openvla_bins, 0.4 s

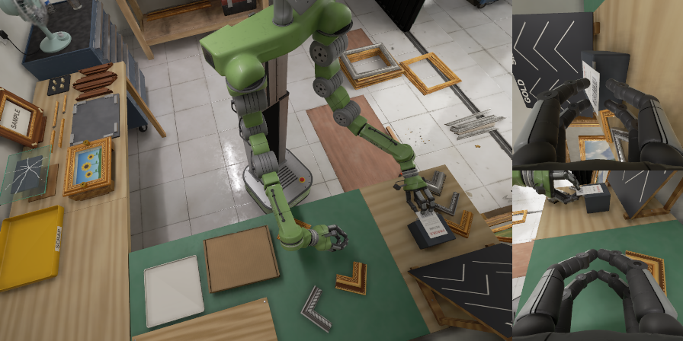R 336 269 987, 86 16 49, 10 89 -45, 0, tips 18 -6 146, 18 7 146, -18 6 146, -18 -7 146. L 715 169 1070, 26 96 -12, -1 13 99, 22, tips 18 19 146, 18 -19 146, -18 -19 146, -18 19 146. Base. Camera 1162, -8 -45 -89

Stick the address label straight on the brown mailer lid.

128 128 128 128 128 128 0 128 128 128 128 128 128 128 128 128 128 128 128 130 133 126 128 128 128 45 128 128 128 128 128 128 128 128 128 128 128 128 128 128 128
